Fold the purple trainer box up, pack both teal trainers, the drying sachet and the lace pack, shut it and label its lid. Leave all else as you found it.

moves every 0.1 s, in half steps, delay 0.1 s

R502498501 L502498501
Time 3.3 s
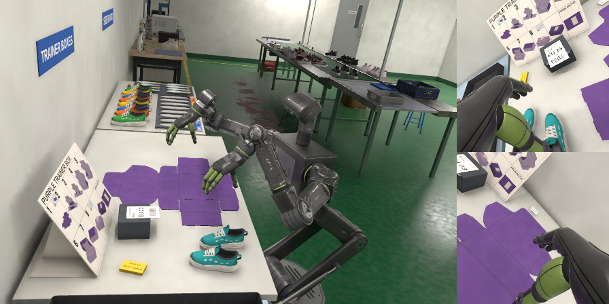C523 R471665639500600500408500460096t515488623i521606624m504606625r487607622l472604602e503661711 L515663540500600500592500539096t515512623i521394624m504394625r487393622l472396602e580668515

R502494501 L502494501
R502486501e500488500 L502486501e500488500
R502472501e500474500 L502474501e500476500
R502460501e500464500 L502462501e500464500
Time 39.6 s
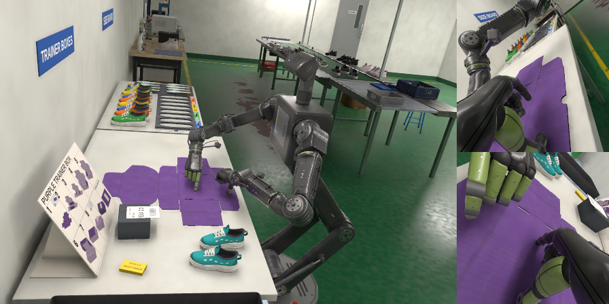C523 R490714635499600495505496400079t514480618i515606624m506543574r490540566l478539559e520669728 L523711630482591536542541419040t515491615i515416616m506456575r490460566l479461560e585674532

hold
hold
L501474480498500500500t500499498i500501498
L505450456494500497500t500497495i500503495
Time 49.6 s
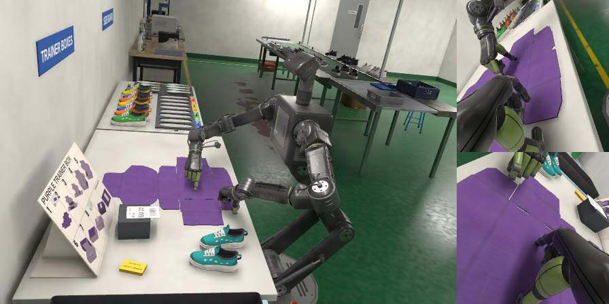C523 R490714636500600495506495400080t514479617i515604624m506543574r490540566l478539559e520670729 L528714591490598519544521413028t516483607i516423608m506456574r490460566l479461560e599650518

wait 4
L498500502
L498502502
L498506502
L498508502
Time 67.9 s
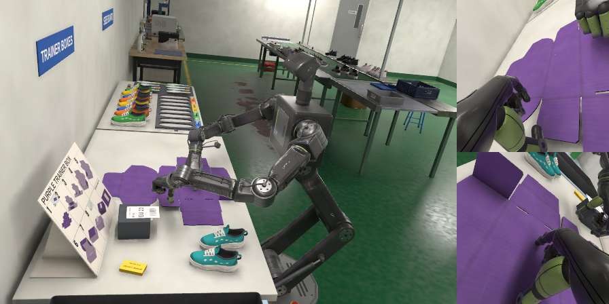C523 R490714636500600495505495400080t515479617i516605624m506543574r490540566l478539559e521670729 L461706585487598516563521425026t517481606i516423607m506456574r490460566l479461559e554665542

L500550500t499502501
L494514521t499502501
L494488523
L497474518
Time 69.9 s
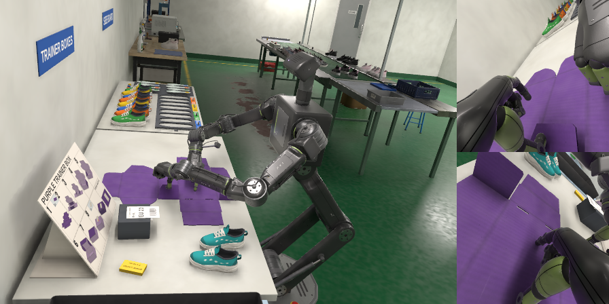C523 R490714636500600495505495400080t515479617i515605624m506543574r490540566l478539559e521670729 L455706618474592531559540430040t515491616i515415616m506456574r490460566l479461559e548673555

L499516504
hold
L500510502t501502501
hold
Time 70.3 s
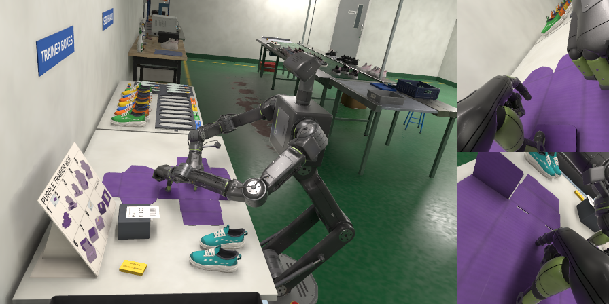C523 R490714636499600495505495400080t514479617i515605624m506543574r490540566l478539559e521670729 L454709619474592531559540430037t514488614i515415616m506456574r490460566l479461559e548675557

Lt502503501
hold
Lt502503502
Lt502504502
hold
hold
Ri501486503 Lt502504501
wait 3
Lt503505501
hold
hold
Lt502505501
hold
hold
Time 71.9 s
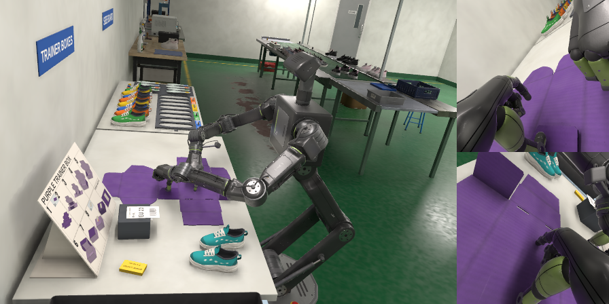C523 R490714636500600495505495400080t514479617i515605623m506543574r490540566l478539559e521670729 L454709619474592530559540430039t515490615i515415616m506456574r490460566l479461559e548674557

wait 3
Lt503505500
hold
hold
Ri502486504
hold
Lt502504501
hold
Lt502503500
L502506500
L503478492
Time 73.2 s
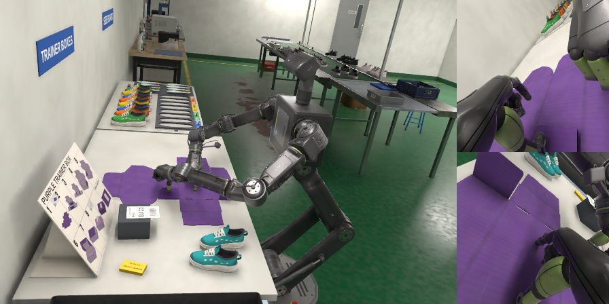C523 R490714636500600495505495400080t515479617i515605624m506543574r490540566l478539559e521670729 L454709619474592531559540430039t515490614i515415616m506456574r490460566l479461559e548675557

L505448485t502502500e501474472
Rt501506503 L506426477i500501500
Ri501486503 L512428474500502498500t499496497i500504495
L535444461496506497500t499494499i500504499
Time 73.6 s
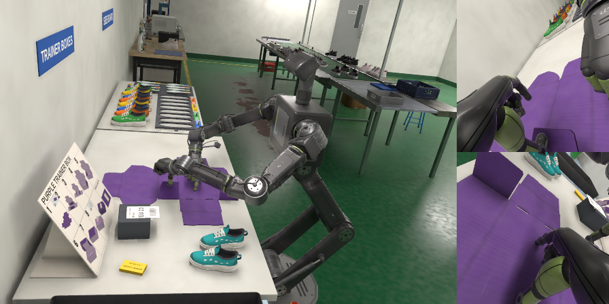C523 R490714636500600495505495400080t515479617i516605624m506543574r490540566l478539559e521670729 L455699617474592531559540430041t517492614i515416616m506456574r490460566l479461559e548670552

L557462447493510495500t499488498i500510499m500500498r500500498l500500498
R504538511t500506503 L571472439493510493500t500496495i500502495m500500501r500500501l501500500
L571480437493510493500t500496499i501503498m500500499r500500499l501500500
L567494428491510492500t501490499i502510497m500500498r500499498l500499498
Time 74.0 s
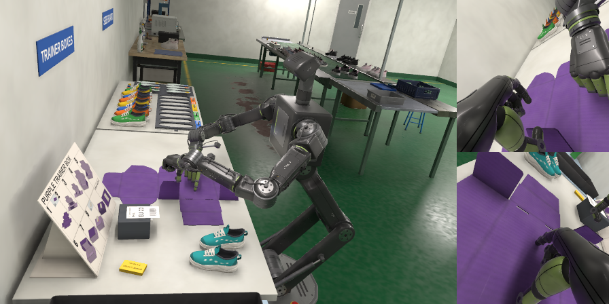C523 R490714636500600495505495400080t515479617i516605624m506543574r490540566l478539559e521670729 L468689604479594528556535425028t516483609i516423611m506457574r490460566l479461559e555665541

L557508422491508492500t500500501i500501499m500500501r500499500l500500501
L544522416493504493500t500492498i501508496m500500499r500500499l500500499
L534532414495502493500t500506496i499494497m500500502r500500502l500500501e548486467
L529536412495500495500l500500501
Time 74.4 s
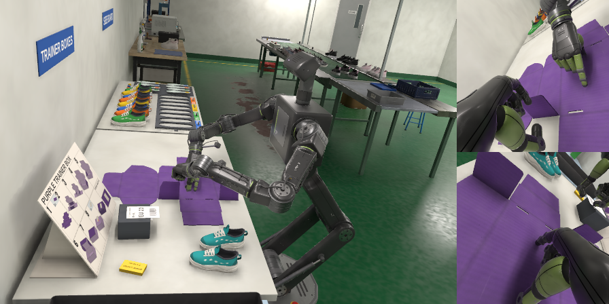C523 R490714636500600495505495400080t514479617i515605624m506543574r490540566l478539559e521670729 L480692586484596523554528421018t516476609i517430608m506456573r490459564l479461558e567662531

L529536412495500495500
L530536414495502495500
Ri500486503 L528538417494500497500
L524544429494500497500
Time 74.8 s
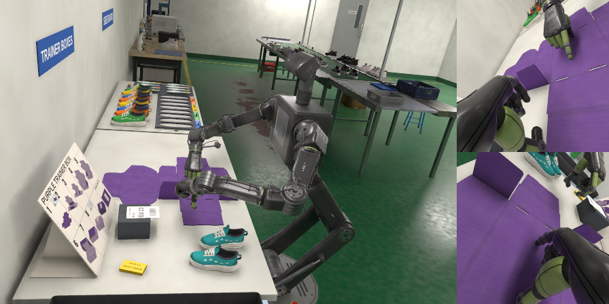C523 R490714636500600495505495400080t514479617i515605624m506543574r490540566l478539559e521670729 L487700567487597520554524419028t516483606i516423607m506457574r490459566l479461560e576660526

L517550446496500497500
Ri501486504 L509556471
L501556492498500498500
L498534502
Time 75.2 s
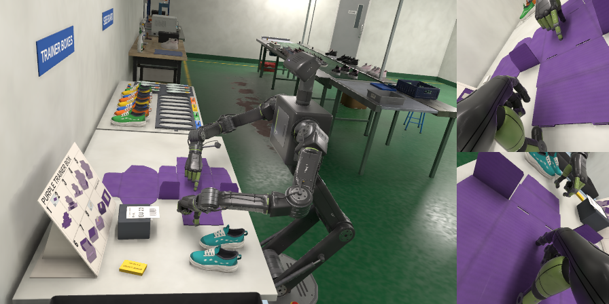C523 R490714636500600495505495400080t514479617i515605623m506543574r490540566l478539559e521670729 L490710557488598518555522419028t516483606i516423607m506457574r490459566l479461560e581662525

L496512501
hold
Ri502486503
hold
hold
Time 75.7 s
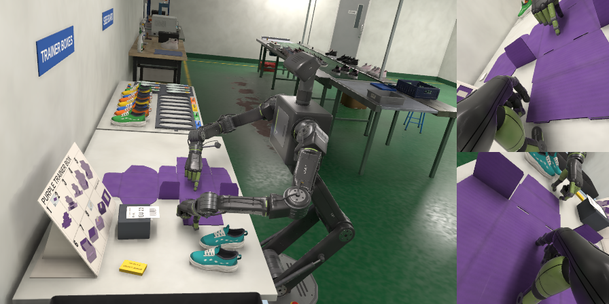C523 R490714636500600495505495400080t514479617i515605624m506543574r490540566l478539559e521670729 L490714557489598517555521419028t516483606i516423607m506457574r490459566l479461560e580664526

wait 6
L498500502
L498504502
L498506502
L498508502
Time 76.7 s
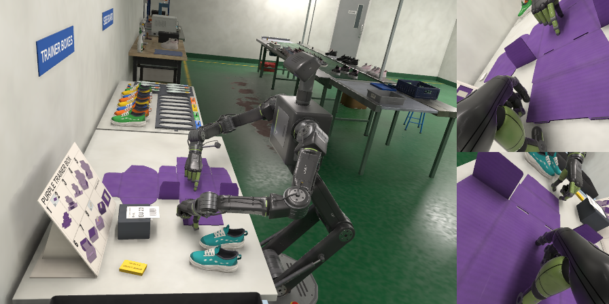C523 R490714636500600495505495400080t514479617i515605624m506543574r490540566l478539559e521670729 L490714557489598517555521419028t516483606i516423607m506457574r490459566l479461560e580664526

L498508502
L498508502
L498508502
L498500502
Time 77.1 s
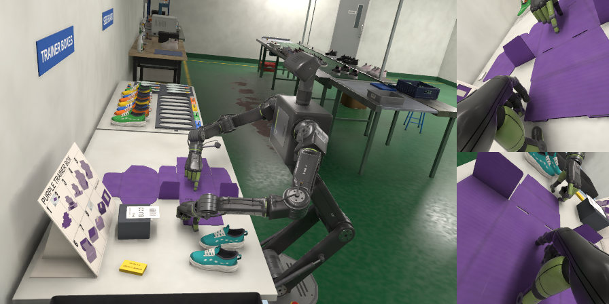C523 R490714636500600495505495400080t514479617i515605624m506543574r490540566l478539559e521670729 L490716557488598517555521419028t516483606i516423607m506457574r490459566l479461560e580664527

hold
Lt500501500
hold
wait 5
L495500515
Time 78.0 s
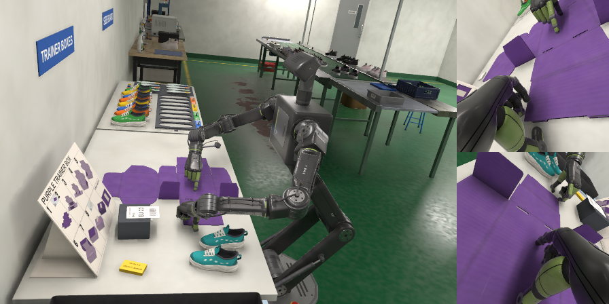C523 R490714636500600495505495400080t514479617i515605624m506543574r490540566l478539559e521670729 L490716557489598517555521419028t516483607i516423607m506457574r490459566l479461560e580664527

L493500527
L494500523
hold
hold
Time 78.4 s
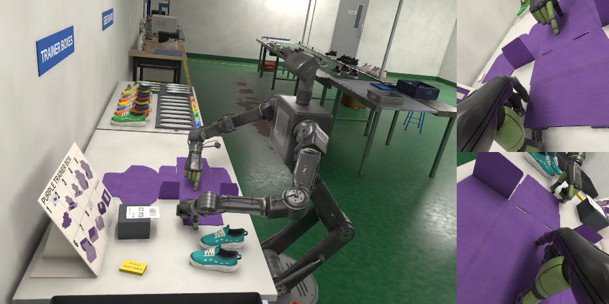C523 R490714636500600495505495400080t514479617i515605624m506543574r490540566l478539559e521670729 L489716560489598517555520419030t515485607i516423607m506457574r490459566l479461560e579665527

Lt501498499
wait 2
Lt502497499
hold
L497500506
L497498506t502497499
L497492508t502497499
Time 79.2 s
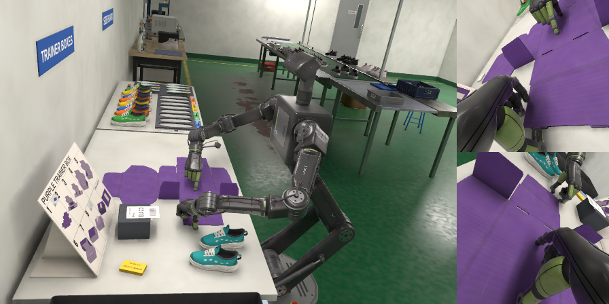C523 R490714636500600495505495400080t514479617i515605624m506543574r490540566l478539559e521670729 L490716559489598517555520419029t516484607i516423607m506457574r490459566l479461560e579665527

L497486508
L496478510
L496470513
L495462517t502497498
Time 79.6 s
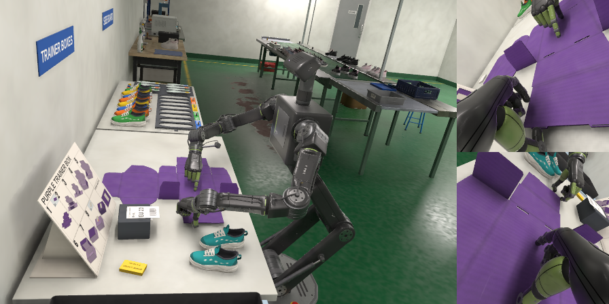C523 R490714636500600495505495400080t514479617i515605624m506543574r490540566l478539559e521670729 L490713559489598517555520419029t516484607i516423607m506457574r490459566l479461560e580664527

L494458523
L493458529
L492458535
L491464539
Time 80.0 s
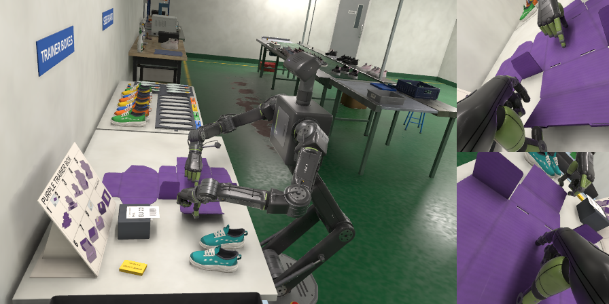C523 R490714636499600495505495400080t514479617i515605624m506543574r490540566l478539559e521670729 L489703563488598517555520419028t516483606i516423607m506457574r490459566l479461560e579661525

L493474529
L500490500
L503512470500500500500
Ri501486504 L506542452t499502500
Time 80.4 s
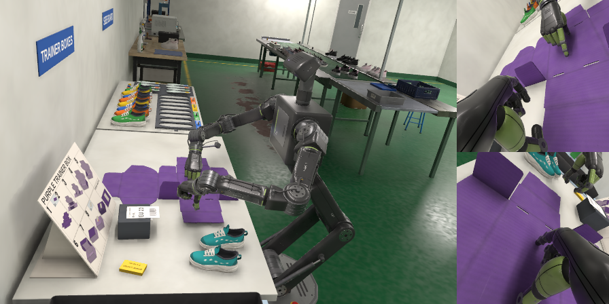C523 R490714636500600495505495400080t514479617i515605623m506543574r490540566l478539559e521670729 L489699565489598517555521419025t518480606i516423607m506457574r490459566l479461560e578660525

L507566459t499503501
L502578474t499502501e503520509
L499566496
L495536519
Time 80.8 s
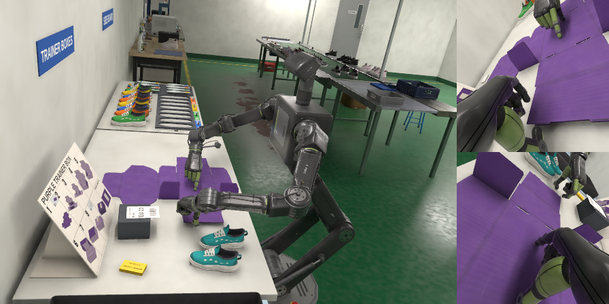C523 R490714636500600495505495400080t514479617i515605624m506543574r490540566l478539559e521670729 L490713557489598517555521419028t517483607i516423607m506457574r490459566l479461560e580663526

L493502531
L494478525
L495462515
L495450519
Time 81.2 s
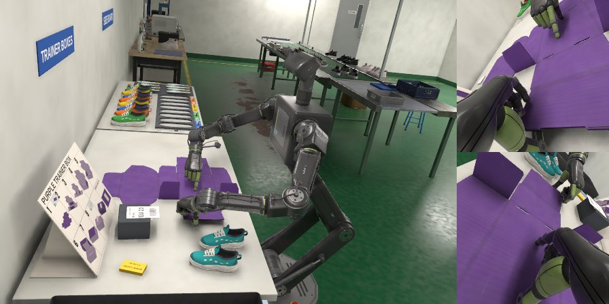C523 R490714636500600495505495400080t514479617i515605624m506543574r490540566l478539559e521670729 L489713562488598517555520419028t516483607i516423607m506457574r490459566l479461560e579664527

L493446529
L492450537
L493456539504504501500t498505503i499496503
L502462535513512506500
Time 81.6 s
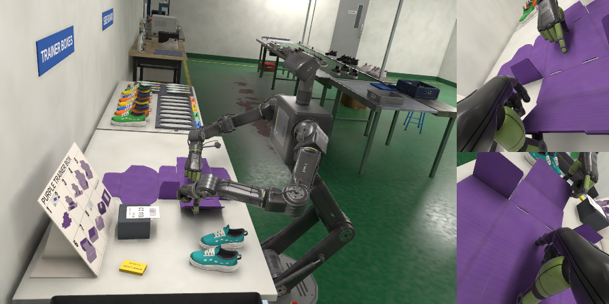C523 R490714636500600495505495400080t514479617i515605624m506543574r490540566l478539559e521670729 L488702568488598517555521419028t516483607i516423607m506457574r490459566l479461560e578661526

L509466530520518511500t498507506i499494507
L514470527522522512500t499507507
L512466528520520511500t499505506i500497505
L502460535513512506500t500502504i500499502
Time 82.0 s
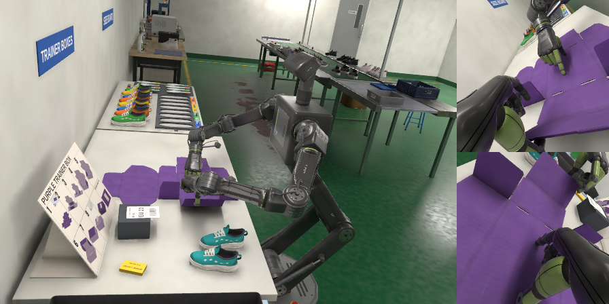C523 R490714636500600495505495400080t514479617i515605624m506543574r490540566l478539559e521670729 L490695574484594530543534416041t513492614i515416614m506457574r490459566l479461560e578662526

L495452542t501499502
L490450547t502497501e480486501
L490454551t502495500e477486502
L489458555t502495499e475492506
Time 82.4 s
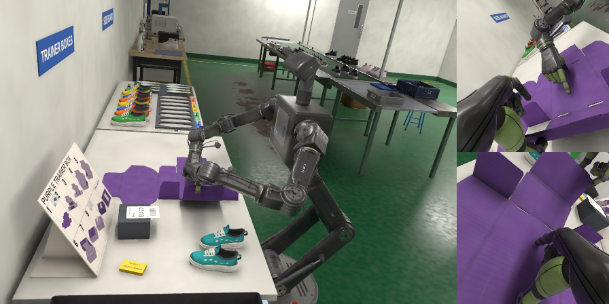C523 R490714636500600495505495400080t514479617i515605624m506543574r490540566l478539559e521670729 L490685583484592537537540416044t513495618i515415616m506457574r490459566l479461560e576662527

L488464561t502496498e470496509
L486472562t502497498e467498513
L485478564
L485480566
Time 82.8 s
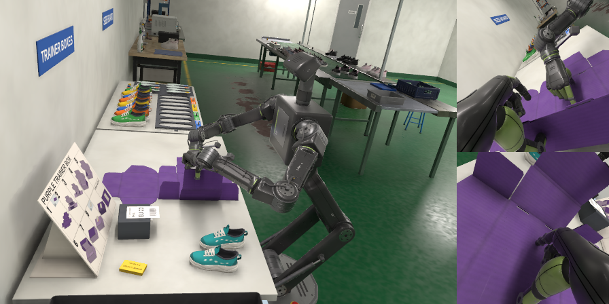C523 R490714636500600495505495400080t514479617i515605624m506543574r490540566l478539559e521670729 L488677597484592537537540416039t515490616i515415616m506457574r490459566l479461560e569660529

L489484557
L493492531
hold
Lt501500500
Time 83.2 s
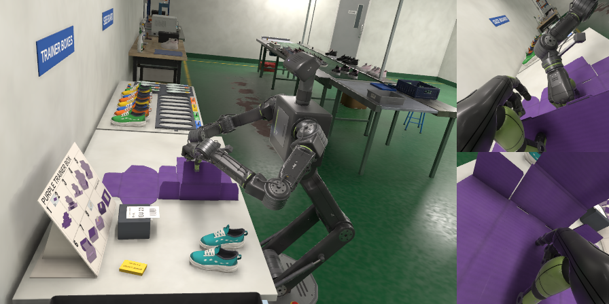C523 R490714636500600495505495400080t514479617i515605624m506543574r490540566l478539559e521670729 L486674606484592536537540416039t515490615i515415616m506457574r490459566l479461560e563661533

hold
hold
Lt500500499
hold
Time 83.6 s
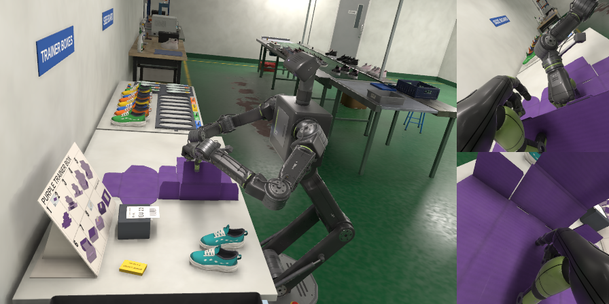C523 R490714636500600495505495400080t514479617i515605624m506543574r490540566l478539559e521670729 L486674606484592537537540416039t516490615i515415616m506457574r490459566l479461560e563661533

L498502500
hold
Lt499501501
hold
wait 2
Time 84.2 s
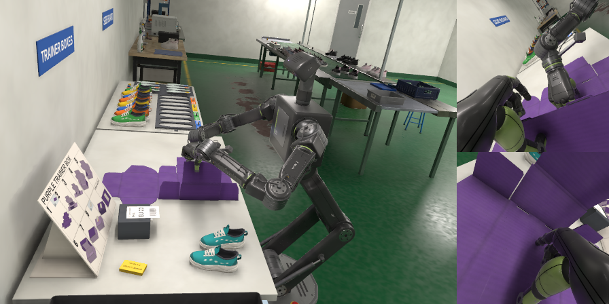C523 R490714636500600495505495400080t514479617i515605624m506543574r490540566l478539559e521670729 L486674606484592537537540416040t515491615i515415616m506457574r490459566l479461560e563661533

hold
hold
hold
Lt500499500
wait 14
Lt501500500
hold
hold
hold
hold
hold
Ri502486503
hold
Lt499500500
hold
hold
hold
hold
hold
hold
hold
Ri501486504
Lt501500500
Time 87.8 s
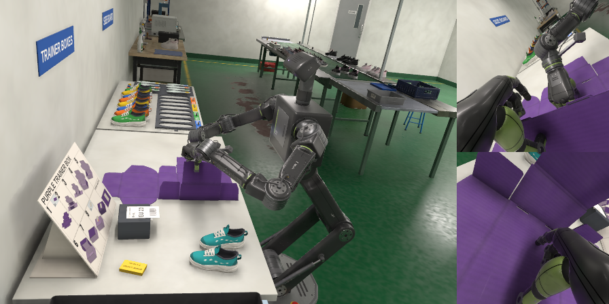C523 R490714636500600495505495400080t514479617i516605624m506543574r490540566l478539559e521670729 L486674606484592537537540416040t515491615i515415616m506457574r490459566l479461560e563661533

hold
hold
Ri501486503
hold
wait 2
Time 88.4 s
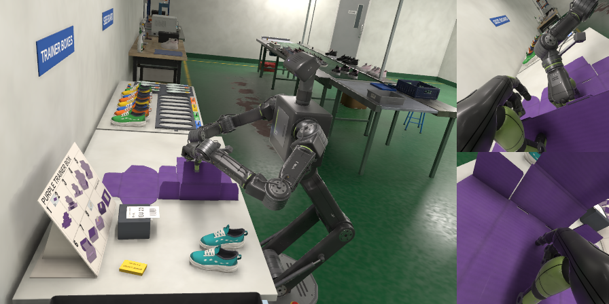C523 R490714636500600495505495400080t514479617i515605624m506543574r490540566l478539559e521670729 L486674606484592537537540416040t515491615i515415616m506457574r490459566l479461560e563661533

hold
hold
Lt499500500
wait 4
L498500502
hold
R502518514511498498500 L501478484
R503490519 L505450460t501501501i500499502
R505462529509498497500 L510440461496502499500t501502504i500498504
R512440540506498499500t500503502 L515448480492504497500t501502504
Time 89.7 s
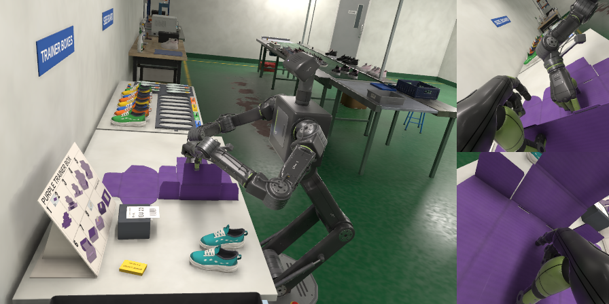C523 R490713637501600498506498400074t515483619i515600625m506543574r490540566l478539559e520669729 L486669602484592537537540416040t515491616i515415617m506457574r490459566l479461560e564658531

R523436559t500503503i499507499 L515484519485506495500t501505507i501497506
R534448577t500506504 L511528559479508492500t498504505i500497504
R538464589498502500500i499508498 L509554583477510490500t500508504i500490504
R541476594496504499500t500503501i500500499 L506558586475508492500t500503501i500497501e444502541
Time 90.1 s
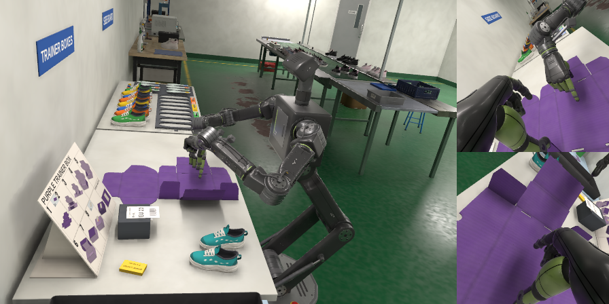C523 R495701649500600500507500400068t515488623i515599626m506543574r490540566l478539559e522663740 L489667604488595528535530411049t515497623i515410624m506457574r490459566l479461560e560655532

R544494592492508499500t500510501i500496500 L506558584475508492500t502509500i500491500e444500545
R546512591486514500500t500508500i500492500 L507556582477508492500t500506500i500496500
R545526593484518499500t500510499i500487493 L507562570481508493500t500509498i501492498
R544532590484518499500t500509494i500488490 L507564554485506495500t499503499i500498499
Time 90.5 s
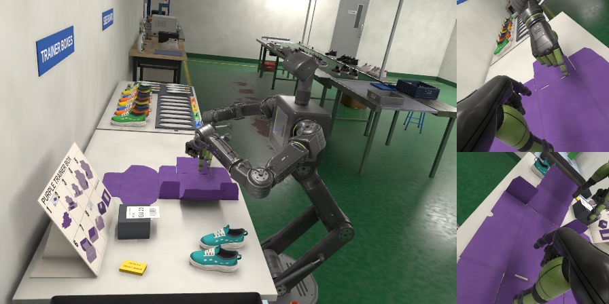C523 R504700669500600493500493400056t515499625i515595625m506543574r490540566l478539559e538658761 L490680622497599510530511405063t516506625i515399625m506457574r490459566l479461560e548656542

R540540578486516500500t500511487i501488483 L506568536490504496500t500504499i500495499
R532546562488514500500t501511484i500496492 L503568517496502499500
R520552538t500504491i500497494 L501566504
R508556513498502500500t499501498i499500500 L502566498500500500500
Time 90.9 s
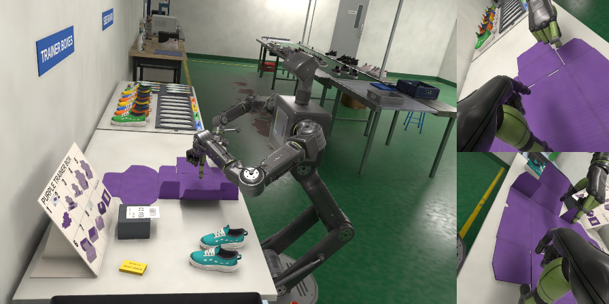C523 R511707685499599483489483402035t515511615i516579611m506543574r490540566l478539559e557647776 L491693630500600502527502404069t515511623i515397625m506457574r490459566l479461560e544661549

R502540500t500506500i501493498m500500498r500500499l501501499 L502564498
R502516498t500501500i500499500m500501500r500501500l501500500 L500564500
Rt500508499i501493497m500500499r500500498l500500499 L502546500
Rt501500498i500502499m500500501r500500501l500500501 L502518498
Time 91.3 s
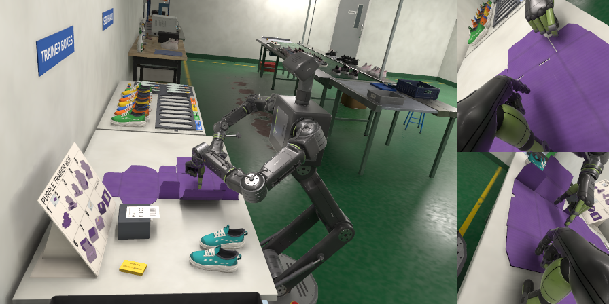C523 R513716688498598482487481403027t515517608i516575608m506543573r490540566l479539559e559649776 L491709631500600502527502404071t515512623i515395623m506457574r490459566l479461560e547667551

R503506496r500500501
Rr500500501
hold
Rt501498500
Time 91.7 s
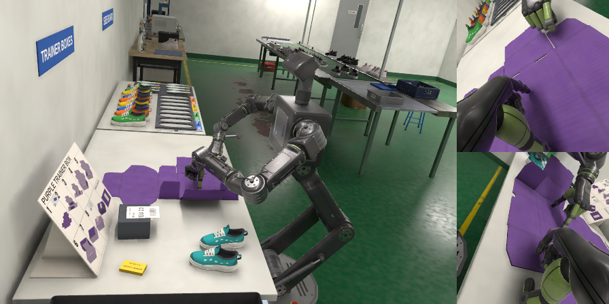C523 R512716688498598482487482403026t516518606i516576607m506543574r490540566l479539560e559649776 L491712631500600502527502404071t515512623i515395623m506457574r490459566l479461560e547668551

Rt501497500
L504496499
hold
Rt502497500 L504496499
hold
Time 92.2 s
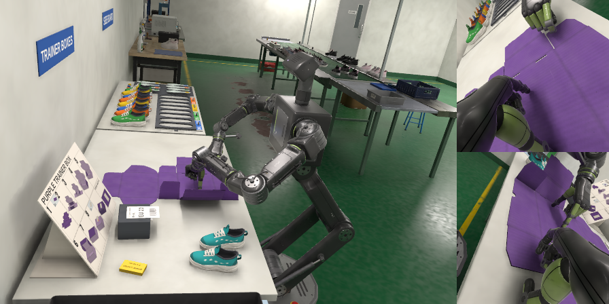C523 R512716688498598482487482403027t515518606i516577607m506543574r490540566l479539560e559649776 L491712630500600502527502404071t515512623i515395623m506457574r490459566l479461560e547668551

L502498498
Rt502497500
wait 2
Rt502496500
L502502500
L502508500
L502512500
